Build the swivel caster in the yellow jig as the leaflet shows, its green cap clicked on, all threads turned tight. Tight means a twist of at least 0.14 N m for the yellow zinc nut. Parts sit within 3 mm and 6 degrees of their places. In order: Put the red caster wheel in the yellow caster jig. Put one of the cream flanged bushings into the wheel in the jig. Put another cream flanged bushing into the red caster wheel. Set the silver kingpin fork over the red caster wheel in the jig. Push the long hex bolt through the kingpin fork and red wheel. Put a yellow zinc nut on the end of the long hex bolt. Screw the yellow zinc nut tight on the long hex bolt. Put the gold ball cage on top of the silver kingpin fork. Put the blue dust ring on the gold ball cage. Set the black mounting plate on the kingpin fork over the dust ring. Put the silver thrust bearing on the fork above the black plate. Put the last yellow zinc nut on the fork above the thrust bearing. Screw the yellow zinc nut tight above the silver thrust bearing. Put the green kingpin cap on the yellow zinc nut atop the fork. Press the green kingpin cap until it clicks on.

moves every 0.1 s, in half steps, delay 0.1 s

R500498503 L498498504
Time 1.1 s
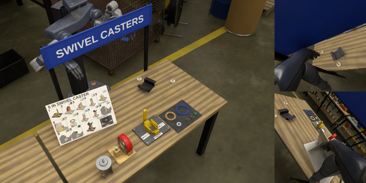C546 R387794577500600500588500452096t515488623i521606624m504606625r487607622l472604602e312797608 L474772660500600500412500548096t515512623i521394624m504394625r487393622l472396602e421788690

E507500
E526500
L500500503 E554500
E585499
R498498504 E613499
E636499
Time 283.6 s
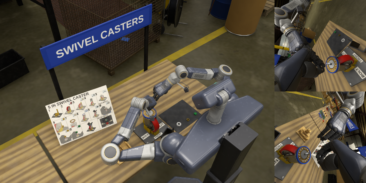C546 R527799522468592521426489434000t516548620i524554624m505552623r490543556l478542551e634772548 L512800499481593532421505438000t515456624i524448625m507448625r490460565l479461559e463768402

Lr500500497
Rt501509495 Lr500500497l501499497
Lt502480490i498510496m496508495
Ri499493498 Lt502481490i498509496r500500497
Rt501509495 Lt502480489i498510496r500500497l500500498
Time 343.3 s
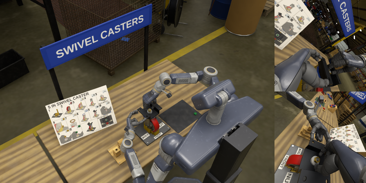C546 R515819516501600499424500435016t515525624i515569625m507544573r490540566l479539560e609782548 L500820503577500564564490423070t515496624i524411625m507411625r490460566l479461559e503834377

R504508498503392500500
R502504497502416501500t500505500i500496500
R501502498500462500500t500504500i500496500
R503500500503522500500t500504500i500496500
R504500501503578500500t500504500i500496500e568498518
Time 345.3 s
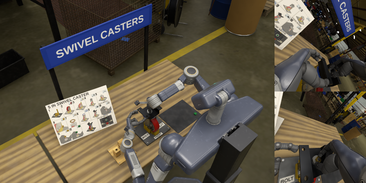C546 R516821516501600501525499597006t514532624i516562625m507544564r490541557l478541551e574758532 L500821503577499564564490423070t515496624i524411625m507411625r490460566l479461559e503834377

R502494501500534500500t501500500i500501500m500500502r500500501l500499501e481462472
R502494501499474502500t501498500i500502500l500499501e516462499
R503492502497420500500t501497500i500503500
R504494501498392499500t501497500i500504500
R504498501500384500500t500497500i500502500
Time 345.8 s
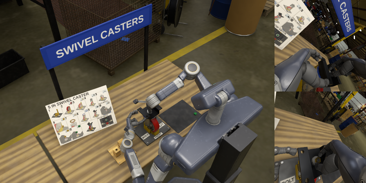C546 R516820516501600500483500599011t515528624i516565625m507544566r490541558l478540552e582749534 L500820503577500564564490423070t515496624i524411625m507411625r490460566l479461559e503834377

R503500500500382500500e605498552
R502498497497384500500m500500501l501500501
R502498497499396502500t500499500i500501500m500500504r500499504l501499504e597522536
R501498498499410502500t500499500i499502500m499500506l500499503
R501498498499420502500m499500506e558534518
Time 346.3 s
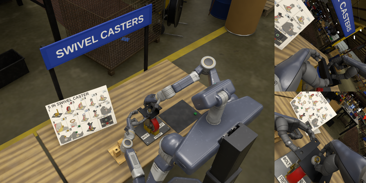C546 R516820516501600501407501537014t515526624i516567625m507543569r491540561l479539555e607752545 L500820503577500564564490423070t515496624i524411625m507411625r490460566l479461559e503834377

R500498500499424502500t500499500m499500504r500500502l500500502
R500498500499426502500r500500502
R500500500499428502500m500500502
R500498500500424500500r500500502l500500502e493596510
R500498500500416500500r500500502e466628500
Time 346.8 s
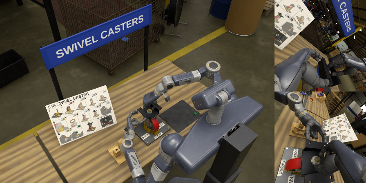C546 R515819516500600500405500468016t515525624i515569625m506543573r491540564l478539557e614770548 L500820503577500564564490424070t515496624i524411625m507411625r490460566l479461559e503834377

R503502500500410500500e445618488
R503506500501400498500r499500502l501500501
R502508497503394500500 Lt499500500
R501504496502428501500
R502500497500472500500
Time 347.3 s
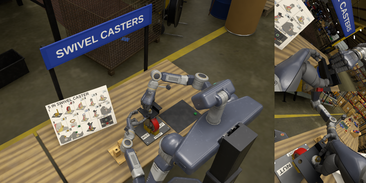C546 R515821516500600500461500408016t515525624i515569625m506543574r490540566l479539559e597786544 L500821503577500564564490423070t515496624i524411625m507411625r490460566l479461559e503834377

R504498501
hold
hold
hold
Rt500505500i500496500
hold
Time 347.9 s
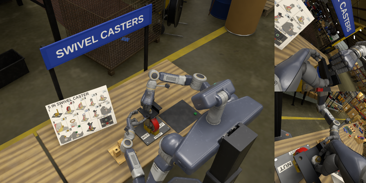C546 R515821516501600500463500407013t515527624i515567625m506543574r490540566l479539559e596786544 L500821503577500564564490423070t515496624i524411625m507411625r490460566l479461559e503834377

Ri500496500
Rt500504500i500496500
Rt500504500i500496500
Ri500500501
Rt500502499i500497499
Rt501506498i501492498m500501499r500501498l500500499
Rt501511497i502487496m500500497r500500497l500500497
Rt501512497i502487496l501500497
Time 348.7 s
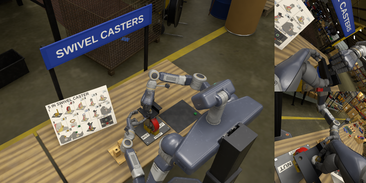C546 R515821516501600500463500407007t515532624i515563625m506544573r490540565l479539558e596786544 L500820503577500564564490423070t515496624i524411625m507411625r490460566l479461559e503834377

R503498500500522500500i502487496m500500497r500500497e520498507
R502500501502570501500t501512496m500500497r500500497l501501498
R502500501500600503500m500500497l500500498e580498519
R503498500500598503500m500500497r500500497l500500498
R503498500499592502500m500500497l500500498
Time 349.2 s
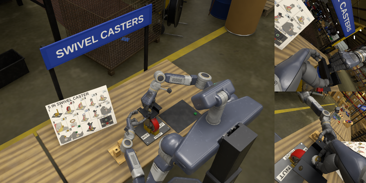C546 R515821516500600501421501439005t515533624i515563625m506543569r490540561l479539555e610784547 L500820503577500564564490423070t514496624i524411625m507411625r490460566l479461559e503834377

R501500498499588502500m500500497r500501497l500501498
R501498498499584502500
R503498500499584502500m500500497r500501498l500501498e486474500
R501498498500588500500
R501498498500590500500
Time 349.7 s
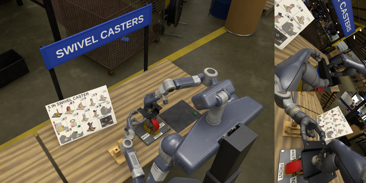C546 R516821516500600501401500516006t515532624i515562625m506544564r490541558l478541552e610777548 L500821503577500564564490424070t514496624i524411625m507411625r490460566l479461559e503834377

R500498500499594502500m500501499r500501499l500501499
R500500500499606502500e402482476
R500500500500616500500
R501500498501618498500r500501499e388466451
R501500498500616497500e399424439 Lt501499501
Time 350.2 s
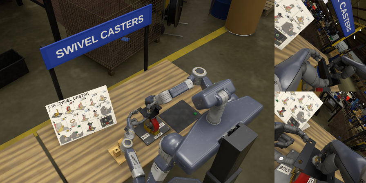C546 R516821516499600500459500591006t514532624i515562625m507544563r490542557l478542551e585771540 L500821503577500564564490423070t514496624i524411625m507411625r490460566l479461559e504834378

R501500498501618498500e415410433 Lt501499501
R503498500500596500500t502507498i501494498e437428439 Lt501500500
R503496500500550500500t500501500i500499500e471456465
R502494501498492499500t501498500i500501500e504462491
R502492501498434499500t501497500i500502500e542458517
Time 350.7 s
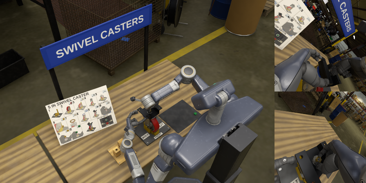C546 R515821516500600501527499596008t513530624i515563625m507544563r490542556l478542551e573753529 L500821503577500564564490423070t515496624i524411625m507411625r490460566l479461559e504834378

R504494501498398499500t501497500i500504500e572476543
R506496499500386500500t500497500
R504498501500384500500i500503500e603496552
R503500500498384499500t500498500m500500502r500499502l500499501
R501498498500392500500i500501500m500499506e603520540
